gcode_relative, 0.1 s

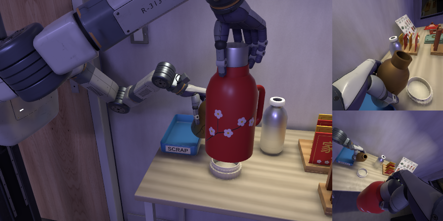R 686 -45 1256, 0 0 -100, 42 91 0, 55, tips 15 12 124, 21 82 125, 4 83 125, -12 75 121, -28 78 110. L 593 310 958, 35 -14 -93, -68 -72 -15, 82, tips 15 2 126, 21 -95 125, 4 -96 125, -13 -92 121, -27 -92 108. Base. Camera 716 -630 1430, -26 87 -43, 96 27 -5

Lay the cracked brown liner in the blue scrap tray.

T1 G91 G1 X0.0 Y0.0 Z0.0 A0.0 B0.0 C0.0 S40.3
T2 G91 G1 X-8.6 Y7.8 Z-3.6 A2.6 B2.4 C-1.8 S67.4
